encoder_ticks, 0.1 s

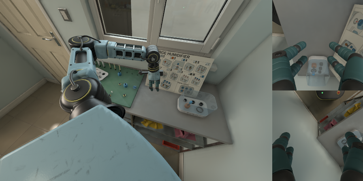R joints -40 134 58 106 -57 88 140, 431 -197 348, 0 0 -100, 0 100 0, 112, tips 19 -66 131, 19 66 131, -19 66 131, -19 -66 131. L joints 97 82 -103 119 -90 71 77, 429 304 165, 15 -17 -97, 77 64 1, 47, tips 18 32 131, 19 -32 131, -19 -32 131, -19 31 131. Torso joints 764. Base. Head 54 52. Camera 97 62 617, 36 50 -79, 81 -59 0
1591,3571,2709,3257,1400,3053,3644,112,19,-66,131,19,66,131,-19,66,131,-19,-66,131,3150,2978,873,3407,1026,2855,2922,47,18,32,131,19,-32,131,-19,-32,131,-19,31,131,764,0,0,2048,2662,2639

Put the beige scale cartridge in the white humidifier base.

1591,3572,2709,3257,1399,3053,3644,112,19,-66,131,19,66,131,-19,66,131,-19,-66,131,3145,3095,883,3414,1077,2891,2656,47,18,32,132,19,-32,131,-19,-32,131,-19,32,131,764,0,0,2048,2662,2639
